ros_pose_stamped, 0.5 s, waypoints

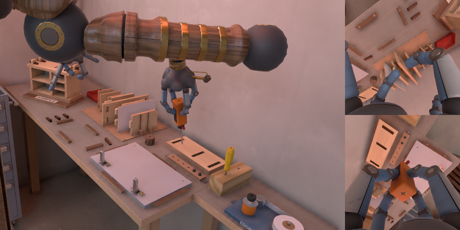R 631 -72 331, 24 4 -97, -94 27 -22, 34, tips 0 -26 177, 27 1 178, 0 28 178, -27 1 179. L 500 532 291, 26 17 -95, -27 96 10, 23, tips 0 21 163, 146 0 157, 0 -21 163, -146 0 158. Base. Camera -194 -890 822, 63 66 -41, 75 -66 10
right_pose: {position: {x: 0.6313, y: -0.0721, z: 0.3315}, orientation: {x: -0.600, y: 0.790, z: -0.058, w: 0.109}}
right_gripper: {position: 0.0341}
right_thumb: {thumb_x: 0.0000, thumb_y: -0.0258, thumb_z: 0.1773}
right_index: {index_x: 0.0268, index_y: 0.0006, index_z: 0.1779}
right_middle: {middle_x: 0.0004, middle_y: 0.0279, middle_z: 0.1784}
right_ring: {ring_x: -0.0270, ring_y: 0.0010, ring_z: 0.1785}
left_pose: {position: {x: 0.4998, y: 0.5323, z: 0.2909}, orientation: {x: -0.129, y: 0.979, z: 0.071, w: 0.141}}
left_gripper: {position: 0.0232}
left_thumb: {thumb_x: 0.0000, thumb_y: 0.0213, thumb_z: 0.1626}
left_index: {index_x: 0.1463, index_y: 0.0000, index_z: 0.1572}
left_middle: {middle_x: 0.0004, middle_y: -0.0214, middle_z: 0.1628}
left_ring: {ring_x: -0.1458, ring_y: 0.0001, ring_z: 0.1579}
base: {forward: 0.0000, left: 0.0000, turn_left: 0.000}

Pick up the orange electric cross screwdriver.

right_pose: {position: {x: 0.5848, y: -0.0358, z: 0.3234}, orientation: {x: -0.786, y: 0.617, z: -0.027, w: 0.026}}
right_gripper: {position: 0.0193}
right_thumb: {thumb_x: 0.0000, thumb_y: 0.0146, thumb_z: 0.1468}
right_index: {index_x: -0.0271, index_y: 0.0012, index_z: 0.1290}
right_middle: {middle_x: -0.0004, middle_y: -0.0292, middle_z: 0.1271}
right_ring: {ring_x: 0.0308, ring_y: -0.0003, ring_z: 0.1267}
left_pose: {position: {x: 0.4996, y: 0.5319, z: 0.2911}, orientation: {x: -0.128, y: 0.979, z: 0.070, w: 0.141}}
left_gripper: {position: 0.0230}
left_thumb: {thumb_x: 0.0000, thumb_y: 0.0214, thumb_z: 0.1625}
left_index: {index_x: 0.1464, index_y: 0.0000, index_z: 0.1573}
left_middle: {middle_x: 0.0004, middle_y: -0.0215, middle_z: 0.1628}
left_ring: {ring_x: -0.1458, ring_y: 0.0001, ring_z: 0.1580}
base: {forward: 0.0000, left: -0.0001, turn_left: 0.000}
